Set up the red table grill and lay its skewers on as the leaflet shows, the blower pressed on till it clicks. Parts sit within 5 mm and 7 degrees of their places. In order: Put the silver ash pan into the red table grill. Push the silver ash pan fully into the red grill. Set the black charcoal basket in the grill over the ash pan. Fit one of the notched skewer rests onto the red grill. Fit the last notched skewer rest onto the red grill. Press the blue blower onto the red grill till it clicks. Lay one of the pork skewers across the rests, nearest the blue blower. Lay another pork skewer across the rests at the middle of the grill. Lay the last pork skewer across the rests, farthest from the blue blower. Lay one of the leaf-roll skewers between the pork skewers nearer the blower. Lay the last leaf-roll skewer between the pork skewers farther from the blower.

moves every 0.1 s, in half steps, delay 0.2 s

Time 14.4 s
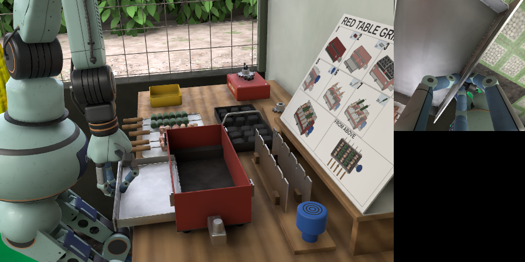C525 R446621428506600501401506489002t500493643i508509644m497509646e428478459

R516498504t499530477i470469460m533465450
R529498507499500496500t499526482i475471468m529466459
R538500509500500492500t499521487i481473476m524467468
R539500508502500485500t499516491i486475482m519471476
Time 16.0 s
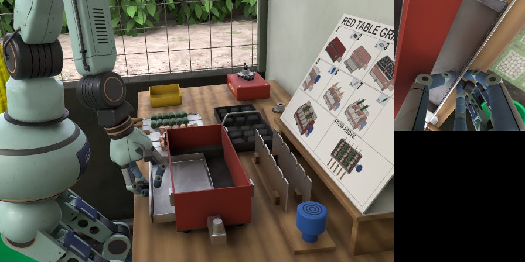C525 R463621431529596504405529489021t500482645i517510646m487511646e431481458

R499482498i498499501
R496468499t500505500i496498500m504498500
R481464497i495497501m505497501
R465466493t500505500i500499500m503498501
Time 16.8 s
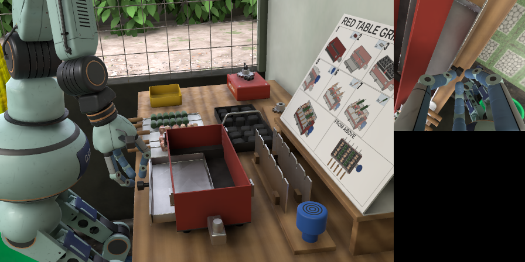C525 R454613429529596504405529489019t500485647i518510647m485509647e423475462

R506534500i501500500m500500501
R533520506t500503499i498499499m503498499
R545508506t500499500i501501500m500501500
R547502506i499500501m500500501
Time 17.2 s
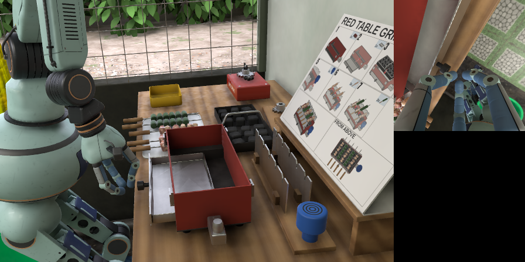C525 R450618428529596504405529490013t500487646i514508646m488507646e424477456

R543500505t500495502m499501501
R532498504i499499501
R524500504t500497502
R519500501
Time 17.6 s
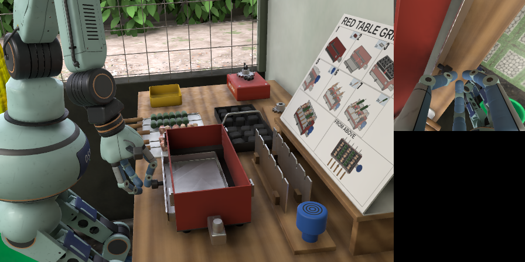C525 R459619429529596504405529489012t500487646i513508647m488507647e428479458

R511500501
R504500501
hold
hold
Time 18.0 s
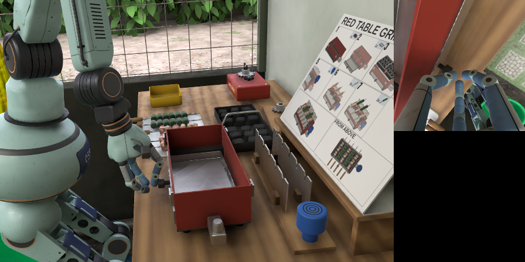C525 R462619430529596504405529489011t500488646i512507647m488507647e430479459

R487482497t500490501i505503500m495503500
R477458498t500486501i506504500m494503500
R483430507500496500500t500492500
R498414517501490502500t500499499
R525422541499478504500t500503499
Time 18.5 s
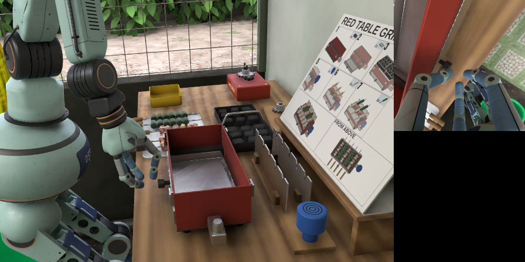C525 R460613430529596504405529489024t500477647i516509647m484509647e426476461

R550442563498466507500
R564456576498460509500
R565466580498458509500
R567478579498456507500
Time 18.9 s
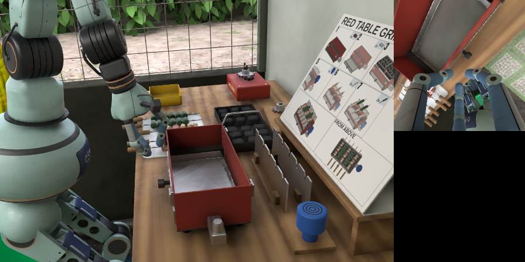C525 R467597440524597508408526471026t500479646i518511647m482510647e418469476

R570488583498456507500
R570496585497456505500
R568500583497456505500
R568504583497456505500
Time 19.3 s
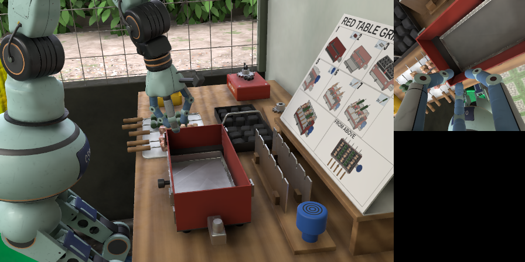C525 R481593458515598511421519442026t500479646i518511647m482510647e420469483

R570506583495456505500
R570512585495456503500
R568516583494456502500
R568520583494456502500
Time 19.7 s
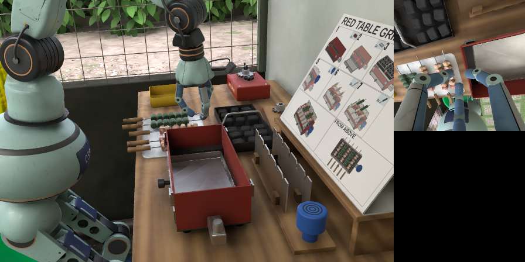C525 R496594476507599510444512418026t500479646i518511647m482510647e429472486

R568522583494456502500
R568522583494458502500
R568520583494458502500
R568520583494456500500
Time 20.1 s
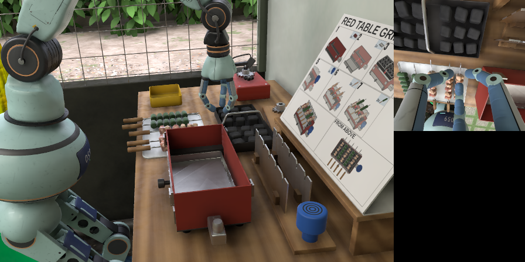C525 R511598495502600506473507404026t500479646i518511647m482510647e441479492

R562520578493460498500
R551516565496468499500
R537512546498476499500
R518506522499486498500
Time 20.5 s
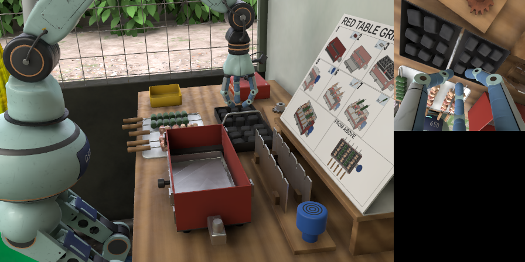C525 R525602512500600501504501400026t500479646i518511647m482510647e452490500

R506502507
hold
hold
hold
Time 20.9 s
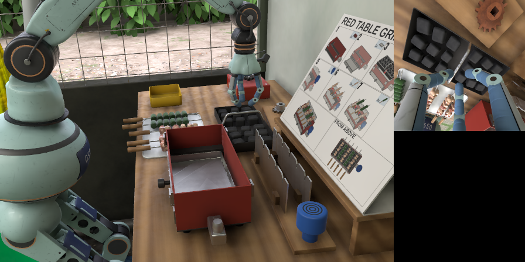C525 R528603516500600500512500401026t500479646i518511647m482510647e456494504

R498518501
R499538502
R501544504
R501540502t500504500i495497500m504498500
R500532500
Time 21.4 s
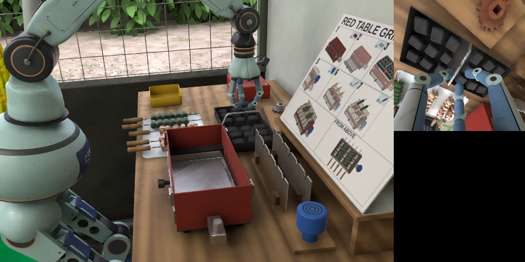C525 R528607517500600500512500401026t500479646i518511647m482510647e457496504

R498528501t500504501i495497500m505497500
R500516500t500504501i495497500m505497500
R500506500t500505500i495497500m505497500
Rt500506500i495497500m505497500
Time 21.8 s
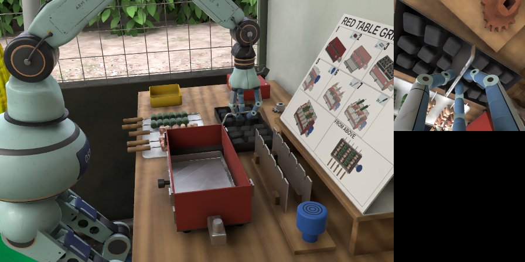C525 R528615517500600500512500401017t500483647i514508647m486508647e460499505

Rt500506500i495497500m505497500
Rt500506500i495497500m505497500
Rt500506499i495497499m505497499
Rt500505497i493496496m507496496
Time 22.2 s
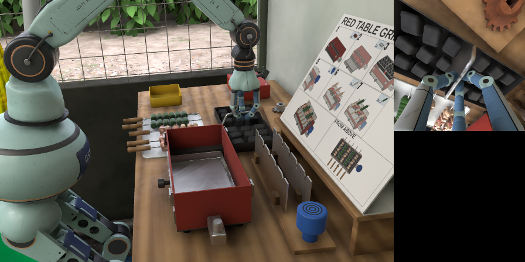C525 R528616517500600500512500401004t500489647i508505647m492505647e461500505

Rt500518488i477487481m523487482
Rt500532474i462478458m537479459
Rt500539463i457476441m543476441
Rm542477443
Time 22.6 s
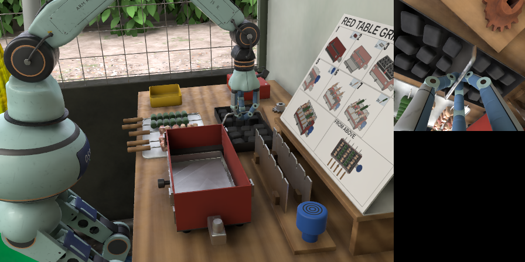C525 R528616517500600500512500401000t500493646i505502646m494502646e461500505

R500492500t500537465i458476443
R500472500t500536466
R500448500
R498424501
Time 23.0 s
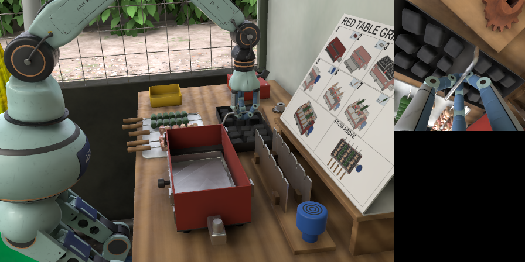C525 R528615517500600500512500401000t500495644i504503645m495502645e461500505

R496406501
R492398500
R485400498
R478408496
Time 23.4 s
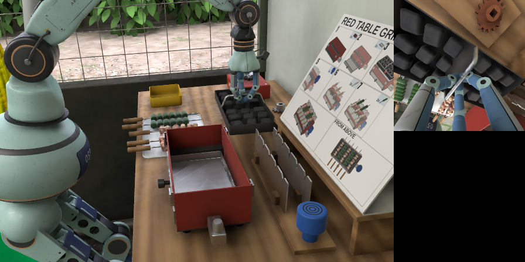C525 R528599517501600500512500401000t500495644i504503645m495502645e455493504

R473418493499498502500t500536467
R467440486
R461464479
R458482466
